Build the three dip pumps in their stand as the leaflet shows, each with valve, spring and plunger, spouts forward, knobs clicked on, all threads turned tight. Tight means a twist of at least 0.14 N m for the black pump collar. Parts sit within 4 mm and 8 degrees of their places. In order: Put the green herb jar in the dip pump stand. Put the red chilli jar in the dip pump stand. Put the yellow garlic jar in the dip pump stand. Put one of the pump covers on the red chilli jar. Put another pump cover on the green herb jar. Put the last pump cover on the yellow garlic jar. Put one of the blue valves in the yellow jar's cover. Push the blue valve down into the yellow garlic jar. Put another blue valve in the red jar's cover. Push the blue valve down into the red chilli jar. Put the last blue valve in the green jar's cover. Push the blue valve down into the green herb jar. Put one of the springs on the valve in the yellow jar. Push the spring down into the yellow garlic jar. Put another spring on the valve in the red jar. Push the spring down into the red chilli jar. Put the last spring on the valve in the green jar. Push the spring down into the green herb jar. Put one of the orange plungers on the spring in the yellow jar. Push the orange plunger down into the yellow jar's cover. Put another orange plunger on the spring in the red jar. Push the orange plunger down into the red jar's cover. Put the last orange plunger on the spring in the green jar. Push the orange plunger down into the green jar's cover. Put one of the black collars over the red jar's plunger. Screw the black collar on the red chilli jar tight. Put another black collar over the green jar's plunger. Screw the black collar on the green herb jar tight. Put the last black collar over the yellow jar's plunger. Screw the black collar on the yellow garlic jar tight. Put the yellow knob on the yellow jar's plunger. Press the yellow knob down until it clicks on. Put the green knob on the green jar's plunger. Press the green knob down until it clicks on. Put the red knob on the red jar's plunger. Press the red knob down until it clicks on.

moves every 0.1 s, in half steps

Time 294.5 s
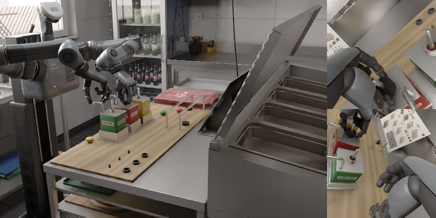C518 R429604608497600499588503547036t517521624i526573625m506573625r487540566e322560602 L453622668499600500422499563018t517478624i526430625m506456572r487460564e457572773

L503500498498610501500m500500497r500500497e491500565
L502500496498602501500t501488498m500500497e491480540
L501500497498594501500m500500497r500500497
L501500497498588501500
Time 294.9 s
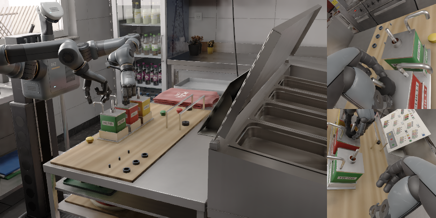C518 R429604608497600499588503547036t517521624i526573625m506573625r487540566e322560602 L453622668500600500488500599018t516477623i526430624m506456568r487460560e456570782

L501500497498588501500m500500497r500499497
L498500497498590501500e512558461
L496500498499598503500
L496500498499600503500m500499498r500499499
